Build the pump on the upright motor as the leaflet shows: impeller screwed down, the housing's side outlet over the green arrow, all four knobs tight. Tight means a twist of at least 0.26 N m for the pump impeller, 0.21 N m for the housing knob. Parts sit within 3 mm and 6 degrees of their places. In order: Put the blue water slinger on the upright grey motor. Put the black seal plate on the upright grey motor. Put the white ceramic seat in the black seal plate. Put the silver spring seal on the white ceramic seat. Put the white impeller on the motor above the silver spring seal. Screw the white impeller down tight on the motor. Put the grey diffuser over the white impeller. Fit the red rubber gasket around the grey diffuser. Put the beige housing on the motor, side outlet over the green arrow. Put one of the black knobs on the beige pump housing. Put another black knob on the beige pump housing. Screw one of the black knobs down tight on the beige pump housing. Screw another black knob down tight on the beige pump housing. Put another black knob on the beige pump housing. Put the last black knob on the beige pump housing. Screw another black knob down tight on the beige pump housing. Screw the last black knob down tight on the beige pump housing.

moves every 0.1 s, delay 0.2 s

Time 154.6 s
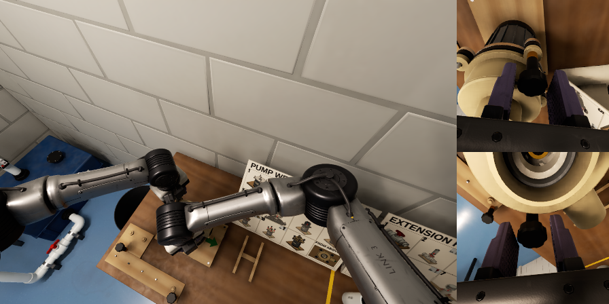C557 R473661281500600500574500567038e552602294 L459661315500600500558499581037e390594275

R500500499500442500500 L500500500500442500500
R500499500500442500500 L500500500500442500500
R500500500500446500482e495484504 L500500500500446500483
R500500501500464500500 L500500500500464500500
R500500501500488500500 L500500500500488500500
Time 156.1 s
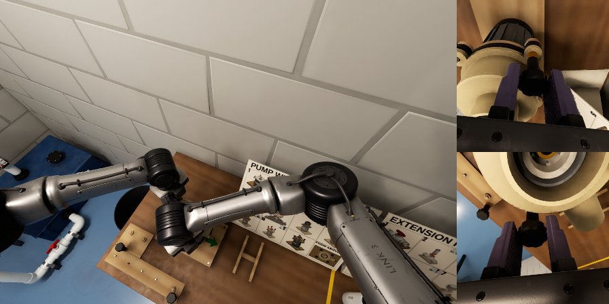C557 R472660281500600500582500558030e552601294 L459660315501600500568499573030e390594275

R500501500500557500500 L501500499501557500500
R501501500500553500500e503516493 L501500500500554500500
R501501500500535500500 L501500500500536500500
hold
R500500499500503500500
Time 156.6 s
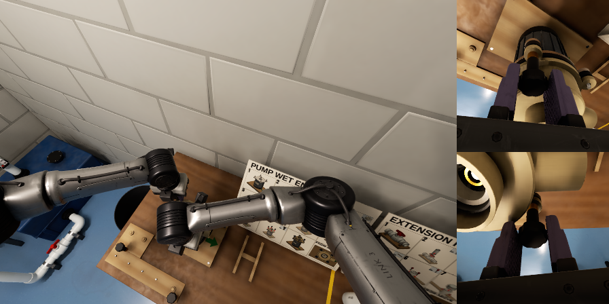C557 R472660281500600499594500467029e554610290 L459660315500600500599500487030e391590277

hold
hold
R500501499500516500500 L501500500500517500500
R500501498500531500500 L501500501500532500500e502494503
R500501499500537500500 L501500501500538500500
R501501500500536500500 L501500500500536500500
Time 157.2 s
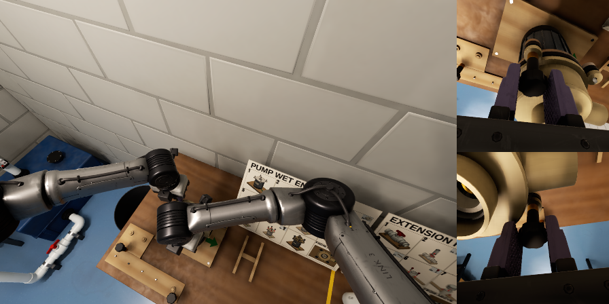C557 R472660281500600499590500456029e554611289 L459660315500600500597500476030e391590277

R501501500500523500500 L501500499500523500500
R501501500500510500500 L500500499500510500500
hold
L501500500
hold
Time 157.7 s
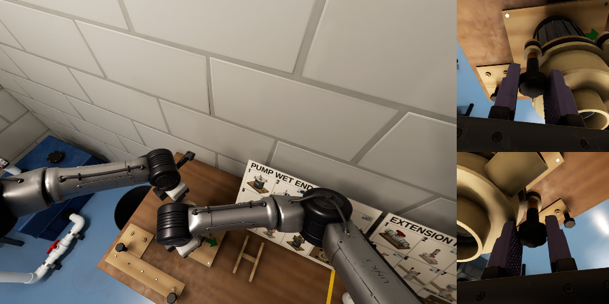C557 R472661281499600500561500421029e554617286 L459661315500600500576500435029e391588278

hold
R501501500500501500514 L501500500500501499515
R501501500500501500511 L501500500500501499510
hold
hold
hold
